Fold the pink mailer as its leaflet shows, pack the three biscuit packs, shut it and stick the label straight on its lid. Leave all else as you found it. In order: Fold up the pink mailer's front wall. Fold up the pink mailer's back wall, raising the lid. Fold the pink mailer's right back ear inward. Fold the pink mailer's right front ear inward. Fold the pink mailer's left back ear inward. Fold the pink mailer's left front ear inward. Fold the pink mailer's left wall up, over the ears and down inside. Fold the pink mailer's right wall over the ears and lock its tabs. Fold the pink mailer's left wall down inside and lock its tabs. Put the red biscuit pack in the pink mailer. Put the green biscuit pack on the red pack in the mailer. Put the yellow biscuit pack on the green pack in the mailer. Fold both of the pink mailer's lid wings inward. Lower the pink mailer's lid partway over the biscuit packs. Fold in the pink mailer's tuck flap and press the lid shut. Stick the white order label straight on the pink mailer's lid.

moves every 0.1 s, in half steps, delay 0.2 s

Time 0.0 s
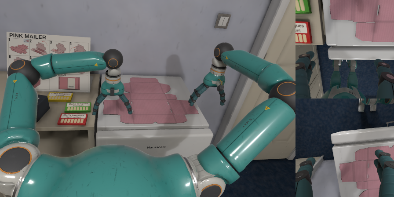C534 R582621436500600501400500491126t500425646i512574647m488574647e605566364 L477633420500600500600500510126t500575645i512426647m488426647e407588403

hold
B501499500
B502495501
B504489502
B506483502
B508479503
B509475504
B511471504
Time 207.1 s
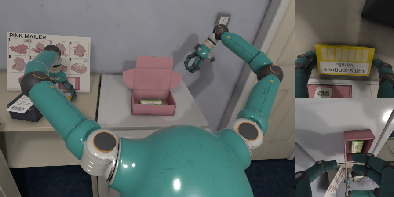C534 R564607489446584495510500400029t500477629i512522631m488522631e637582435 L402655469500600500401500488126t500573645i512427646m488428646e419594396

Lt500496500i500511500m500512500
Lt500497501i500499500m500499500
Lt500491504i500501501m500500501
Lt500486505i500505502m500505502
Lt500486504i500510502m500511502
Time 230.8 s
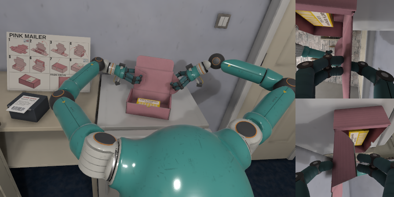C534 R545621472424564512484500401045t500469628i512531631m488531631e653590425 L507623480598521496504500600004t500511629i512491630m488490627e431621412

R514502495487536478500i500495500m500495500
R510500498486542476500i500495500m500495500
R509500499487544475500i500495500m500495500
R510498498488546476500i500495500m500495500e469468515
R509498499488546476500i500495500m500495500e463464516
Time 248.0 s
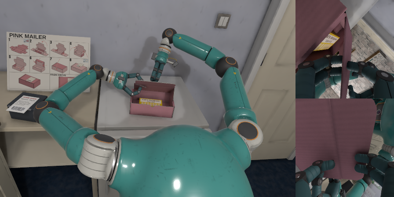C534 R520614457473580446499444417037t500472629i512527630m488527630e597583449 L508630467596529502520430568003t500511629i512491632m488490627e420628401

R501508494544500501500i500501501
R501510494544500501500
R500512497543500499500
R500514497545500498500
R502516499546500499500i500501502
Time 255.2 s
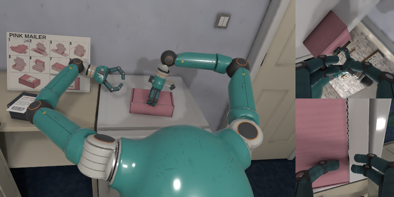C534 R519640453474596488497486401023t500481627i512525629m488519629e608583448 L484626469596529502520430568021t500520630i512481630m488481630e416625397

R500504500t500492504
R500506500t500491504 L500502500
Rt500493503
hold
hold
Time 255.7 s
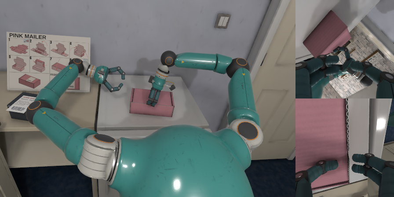C534 R519641453474596488497487401027t500478629i512522631m488521630e608584448 L484626469596529502520430568021t500520630i512481630m488481630e416625397

hold
Rt500496503
Lt500504504i500497504m500497504
Lt500516512i500483513m500483513
R500504503 Lt500534517i500463517m500463517
Lt500544512i500453511m500453511
Lt500535505i500466504m500466504
Lt500520499
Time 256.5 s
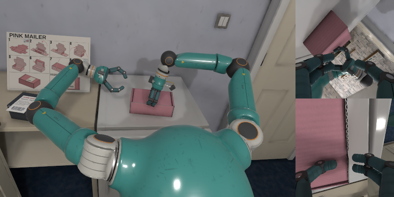C534 R519640453474596488497487401028t500476630i512522631m488522630e608583448 L484626469596529502520430568054t500536642i512464644m488464644e416625397

Rt500497502 Lt500511497i500491498m500491498
Lt500506498
hold
R501498504497498500500t500502501i500496500m500496500 L496494501t500496501i500504500m500504500
R507470507t500504500i500495500m500495500 L478466503t500487500i500512500m500512500
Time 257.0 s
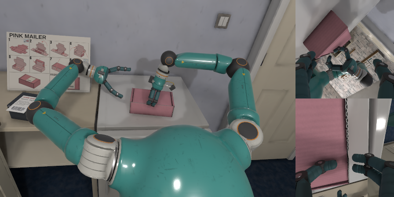C534 R519640453474596488497487401028t500477630i512522631m488522630e608583448 L484626469596529502520430568126t500573646i512427647m488427647e416625397

R518440512502494499500t500505500i500495500m500495500 L456438507501498502500i500512500m500512500
R538432522508476497500t500505499 L439436514509488506500t500491499i500511499m500511499
R553446531510454493500t500500499m500499500 L430450522518476512500t500494500i500511500m500511500
R566458539513444491500t500502498i500497499m500497499 L423468532524466517500t500495500i500511500m500512500
R573462544513444491500t500499500i500499500m500499500 L417478541529460521500t500495500i500512500m500512500
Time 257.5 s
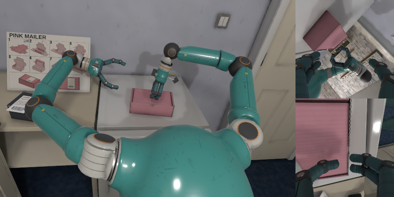C534 R523630455476596487505488401019t500481630i512517631m488517631e610581446 L476616471595531506519428567104t500562646i512440647m488440647e415619396

R577466546513444491500t500503499i500497499m500497499 L415486543532456524500t500493500i500512500m500512500
R572470543513448491500t500501501i500501501m500501501e520492491 L415486543532454524500t500492500i500512500m500512500
R544480525507466493500i500501500 L416486544532456524500t500491500i500512500m500512500
R516492508 L422488542529460521500t500491500i500512500m500512500
R501500502502498499500 L450494526519474513500t500491500i500512500m500512500
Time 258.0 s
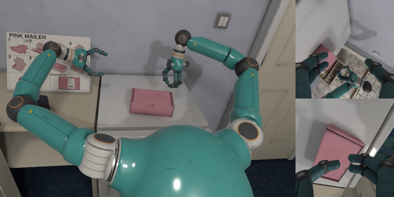C534 R543621467489599490553497415015t500483629i512515630m488515630e616580444 L453610482578541548512415552077t500552646i512457647m488458647e408612384

Lt500491500i500511500m500511500
L498498501t500489500i500505500m500505500
Lt500488500i500504500m500504500
Lt500488500
Lt500497499i500505499m500504499 B498499503
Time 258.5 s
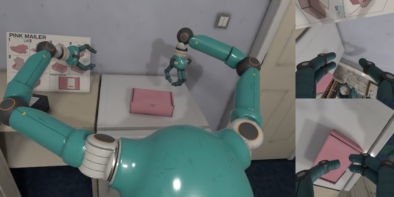C534 R545619468491599491557498418016t500483630i512516630m488516631e616580444 L442608488562540567513410542047t500538646i512473647m488474647e406611379

Lt500492497i500509498m500508498 B493496514
Lt500497500i500501500m500501500 B486491529
Lt500492499i500502500m500503500 B479486543
Lt500501501i500497501m500497501 B473482555
Lt500501501i500497501m500497501 B469478564
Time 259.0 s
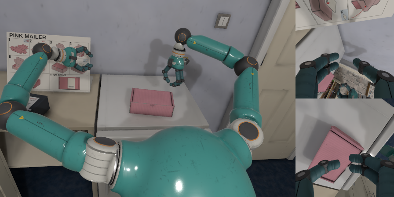C534 R541620466492599491561498420016t500483630i512516630m488516631e614580445 L438609482559540570511410542028t500526644i512480646m488480646e406611371

L502500499 B466476570
B465475573
B466476572
Lm500499500 B468477568
B472480560
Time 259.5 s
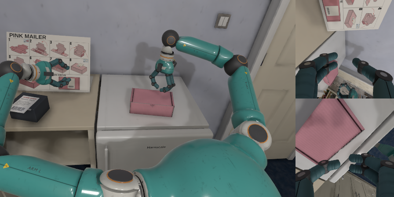C534 R527619449494599489578498437016t500483630i512516630m488516631e602580446 L423608439541540582501410544032t500526646i512476647m488477647e418611325

B477484549
B483489536
B489493522
hold
R498502501
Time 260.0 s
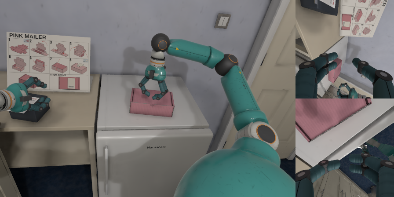C534 R518619432496599488589498455016t500483630i512516630m488516631e592580445 L418608401523540589492410543032t500526646i512476647m488476647e437611288

hold
hold
hold
hold
hold
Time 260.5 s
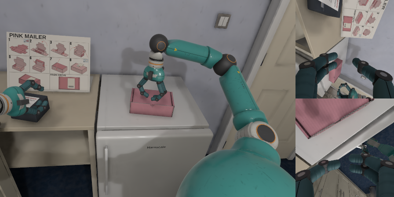C534 R517620431497599488590498456016t500483630i512516630m488516631e591580445 L417609399522540589491410543032t500526646i512476647m488476647e438611286

R518508539503490500500t500499500i500502500m500502500 L461516496502492506500
R535514578504480499500t500490501i500510500m500510500 L421532492504484512500
R542518595506478498500t500489501i500510500 L405540491503482515500
R538518593507478500500t500492501 L407538490504482517500
R540518592507478500500t500497500 L411544492504480517500
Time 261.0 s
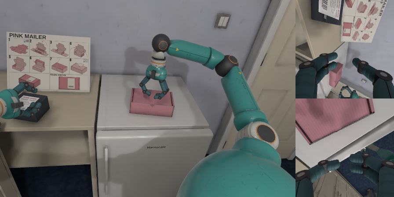C534 R521621439497599490593499462021t500480630i512519630m488519631e595582446 L409612398515540590493409541032t500526646i512476647m488476647e438612286

R542518591507476500500 L418548499505480514500
R541518593507476500500t500500499e523510506 L431558509501488509500
R541518593507478500500e518508505 L445564519
R541518593509478499500e515510504 L463560521
R538518586508478497500 L475548517
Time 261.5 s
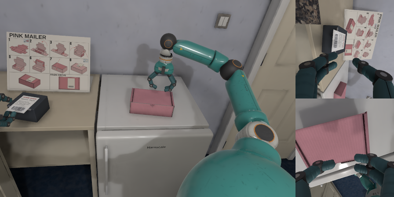C534 R532626464499600495599500483036t500472630i512526631m488526631e602586449 L386624397497538593498407538032t500526646i512476647m488476647e438618290

R524510552504486499500 L487524509
R507504517
hold
R499498498
hold
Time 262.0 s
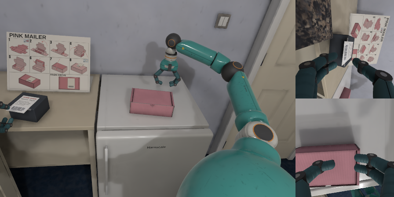C534 R540630481500600499600500497036t500472630i512526631m488526631e605589450 L380634401497538593499407538032t500526646i512476647m488476647e438623299

hold
L498512518
L496524537
L499526547
L499520544
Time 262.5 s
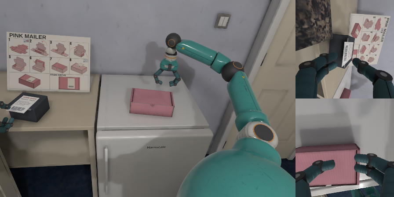C534 R539629481500600500600500497036t500472630i512526631m488526631e605589450 L380636403497538593499407538032t500526646i512476647m488476647e438623300

L503514539
L503506532
L501502519
hold
L500502500
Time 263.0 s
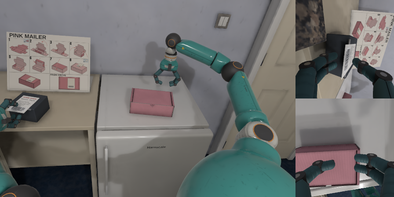C534 R539629481500600500600500497036t500472630i512526631m488526631e605589450 L380639413497537593498407537032t500526646i512476647m488476647e440625313

hold
hold
hold
Lt500488500i500509500m500509500
hold
Lt500487499i500510500m500509500
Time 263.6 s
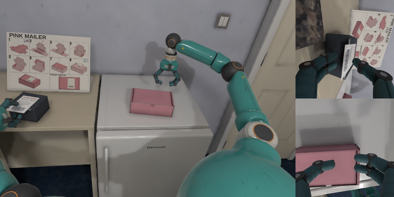C534 R539629481500600500600500497036t500472630i512526631m488526631e605589450 L380640414496538593498407538032t500525646i512476647m488476647e440625314

Lt500490499i500511499m500510499
Lt500493499i500509498m500510498
hold
Lt500495498i500503499
Lt500494498m500502500
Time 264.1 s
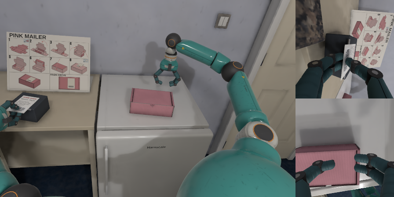C534 R539629481500600500600500497036t500472630i512526631m488526631e605589450 L380640414496538593498407537001t500509645i512492646m488491646e440625314

Lt500492497i500502500m500502500
Lt500491497i500503500m500504500
Lt500491496i500504499m500505499
L500502500i500506498m500506498
L500498500t500492495i500506497m500507497
L500482500i500507497m500507497
L499460498i500507496m500508496
L499448496m500508495
L500448493
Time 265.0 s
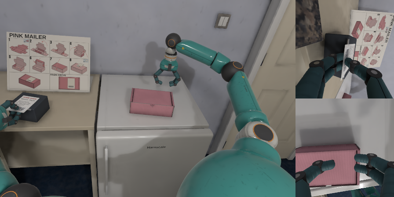C534 R539629481500600500600500497036t500472630i512526631m488526631e605589450 L380638414496538593498407538000t500508645i512494646m488493646e440624314

R500500500 L500450497
L500450497
L500450497
L499454496
L500472497
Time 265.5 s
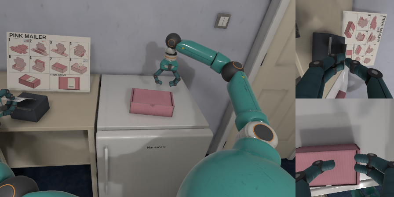C534 R539629481500600500600500497036t500472630i512526631m488526631e605589450 L380625413496538593498407538000t500507644i512494645m488495645e440617314

hold
L500500500
hold
L504498502
L531494510
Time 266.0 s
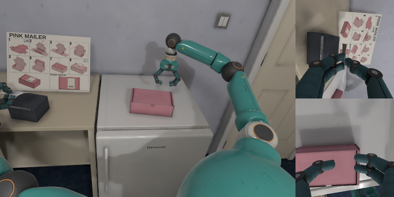C534 R539629481500600500600500497036t500472630i512526631m488526631e605589450 L380619412496538593498407538000t500507644i512494645m488495645e440613314

L563490520498498501500
L582486523
L596482528498498501500
L606480533
L613480533498500501500
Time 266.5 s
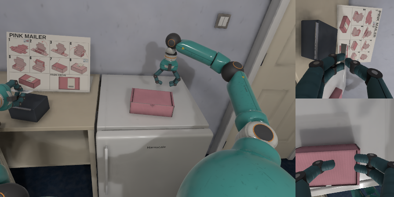C534 R539629481500600500600500497036t500472630i512526631m488526631e605589450 L391616416495538592499408538000t500507644i512494645m488495645e438614306

L613480533497500502500
L612484534e502464503
L613490535497498500500
L613496533497498500500
L613502533496500501500
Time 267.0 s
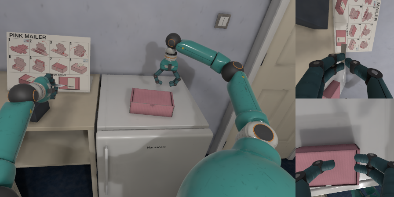C534 R539629481500600500600500497036t500472630i512526631m488526631e605588450 L420612425493540591500408540000t500507644i512494645m488495644e438607301

L612504534
L612504534497498500500
L613506533497498502500
L613506533497498502500e519494569
L612506534e526492575
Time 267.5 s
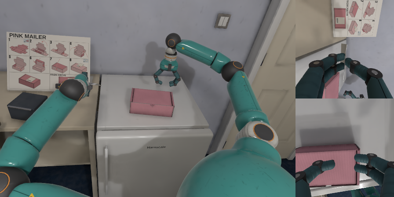C534 R539629481500600500600500497036t500472630i512526631m488526631e605588450 L450612434491543590500410543000t500507644i512494645m488495645e440603311

L612504534498498501500e532492580
L612504534497498502500e539492583
L613504533497498502500e546486583
L613508533496498501500
L611506532498498501500
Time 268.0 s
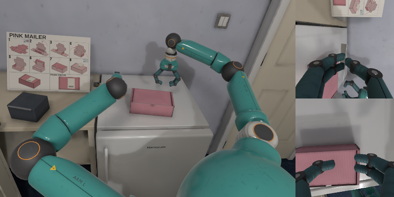C534 R539629481500600500600500497036t500472630i512526631m488526631e605588450 L481613444488544589501411545000t500507644i512494645m488495644e448601331

L611512532498498501500
L608518532498498501500e573496576
L601526529e570498565
L589530526
L570528519500500500500
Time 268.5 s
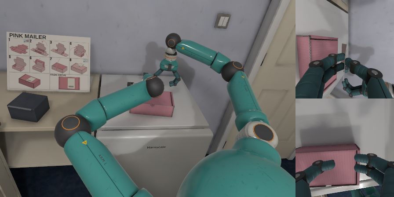C534 R539629481500600500600500497036t500472630i512526631m488526631e605589450 L510616453486546588501412547000t500507644i512494645m488495644e464600353

L548522513
L523510506
L507504503
hold
hold
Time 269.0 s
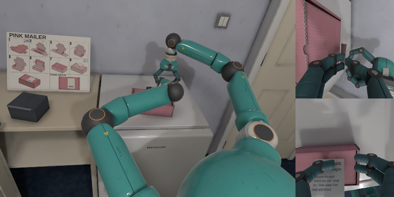C534 R540629481500600500600500497036t500472630i512526631m488526631e605589450 L527622458486546587501412547000t500507644i512494645m488495644e476601363

L495510503502498499500
R497502500 L490522507503496500500
R479510495500498500500 L493528505506496501500
R459518490 L497528500507498500500
R449522487 L498530497510500500500
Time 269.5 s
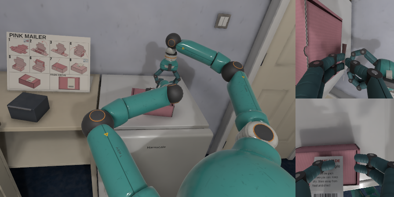C534 R539629481500600500600500497036t500472630i512526631m488526631e605589450 L526624458484545588500411546000t500507644i512494645m488495644e476603363

R450524488 L498524497510500500500
R463530489 L500514497507500500500
R476534490
R491534491
R501530494
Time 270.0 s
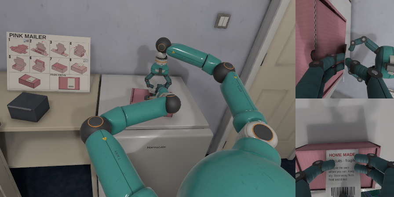C534 R528636478500600500600500498036t500472630i512526631m488526631e595591450 L525630458484539591500408539000t500507644i512494645m488495644e474609363

R503518498
Rm500501500
Ri500501501
hold
Lt500500501i500500501m500500501
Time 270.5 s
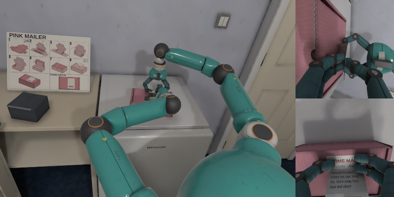C534 R527641477500600500600500498036t500473629i512526630m488526630e596593450 L525631458484538591500408539000t500507644i512494645m488494645e474610363

Lt500500501i500500501
Ri500501502m500502501 Lt500501500i500499500m500499500
L500502500t500501499i500499499m500498499
Ri500502502 Lt500503499i500497499m500497499
Rt500499501 Lt500504500i500496500m500495500
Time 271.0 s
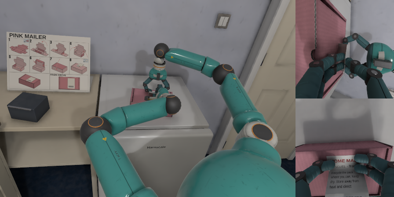C534 R527641477500600500600500498036t500473629i512526630m488526630e596593450 L525630458484538591500408539000t500509645i512493646m488494645e474610363

Lt500511501i500489501m500486502
Lt500510501i500489501m500484502
Li500491501m500484502
Ri500503502 Lt500504500i500494500m500487501
Ri500503503 Lm500495501
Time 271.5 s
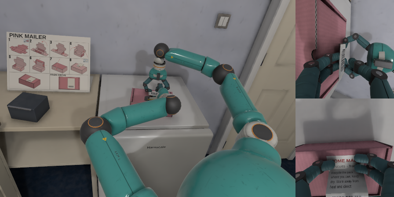C534 R527641477500600500600500498036t500473629i512526630m488526630e596593450 L525631458484538591500408539018t500518645i512483646m488484646e474610363

Li500497500m500503500
Rt500499501 Lm500505500
hold
Rm500501501 Li500501500
Ri500504503
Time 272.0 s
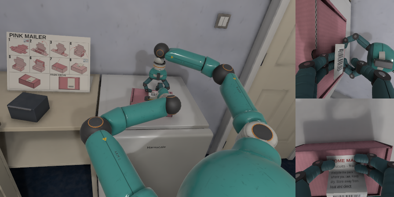C534 R527641477500600500600500498037t500472629i512526630m488527631e596593450 L525631458484538591500408539028t500522645i512477646m488476647e474610363

L499500498
L498500484i500501500
L496502471e485490489
L495502465i500501501e481494487
L494500463i500501500e480494485
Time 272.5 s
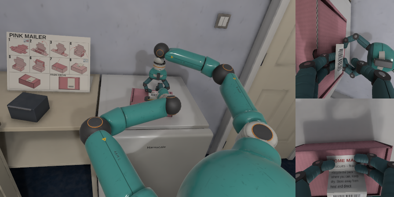C534 R527641477500600500600500498037t500472630i512526630m488527631e596593450 L525631456484538591500408539027t500522645i512478646m488478647e474610362

L491500462e480500485
Ri500504502 L493498466e484500487
Ri500504502m500499500 L495502479e489498491
Le499498498
hold
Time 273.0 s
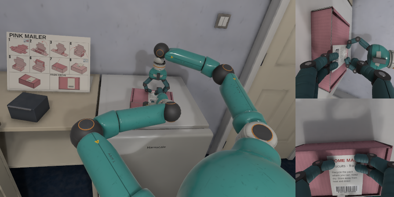C534 R527641477500600500600500498037t500472630i512526631m488527631e596593450 L524631446484538591500408539026t500522645i512479646m488478647e468609358

Ri500505502
hold
hold
R503498500 L469486497
R502490496 L437474493
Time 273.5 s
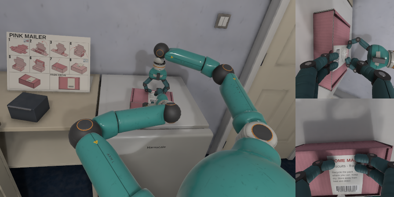C534 R527641477500600500600500498037t500472630i512527630m488527631e596593450 L524631445483538591500408539026t500522645i512479646m488478647e468609358

R500486476t500501500i500503502 L421470492
R498488455500502500500i500498500 L423470495e454480449
R499498454i500496498 L424472500
R499508467 L423472505
R500518486 L423476508
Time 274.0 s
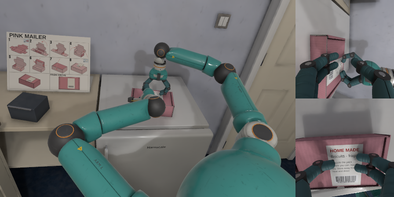C534 R527638471500600500600500497038t500473630i512529632m488526631e597592450 L507624444484538591500408539026t500522645i512479646m488478647e458606348

R499520496 L421474509
L423476508
Rt500499500 L423474508e479486463
R500496500e500504500 L421476509e482484464
R500484493i500500501e499488496 L428476509e485486469
